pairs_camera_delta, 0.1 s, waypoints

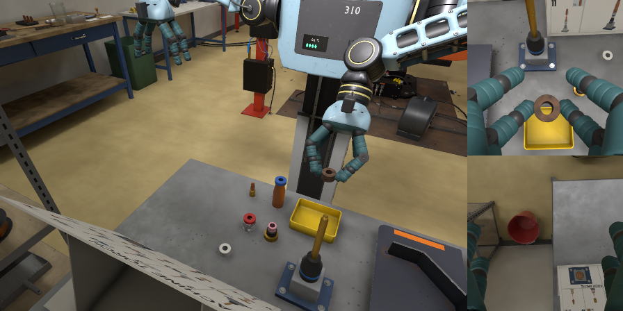R -184 -262 707, 1 81 59, 88 28 -39, 112, tips 19 -66 131, 19 66 131, -19 66 131, -19 -66 131. L 185 30 526, -30 95 2, -88 -28 39, 36, tips 18 26 131, 19 -26 131, -19 -17 132, -19 21 134. Base. Camera 554, 0 -81 -59

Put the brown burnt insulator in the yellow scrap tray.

R: position x=+0 y=+0 z=+1 rotation rx=+0.0 ry=+0.0 rz=+0.1 thumb thumb_x=+0 thumb_y=+0 thumb_z=+0 index index_x=+0 index_y=+0 index_z=+0 middle middle_x=+0 middle_y=+0 middle_z=+0 ring ring_x=+0 ring_y=+0 ring_z=+0 | L: position x=+10 y=+49 z=+85 rotation rx=+0.5 ry=+0.2 rz=-0.2 grip=+1 thumb thumb_x=+0 thumb_y=+0 thumb_z=+0 index index_x=+0 index_y=+0 index_z=+0 middle middle_x=+0 middle_y=+8 middle_z=-2 ring ring_x=+0 ring_y=-7 ring_z=-2 | base forward=+0 left=+0 turn_left=+0.0
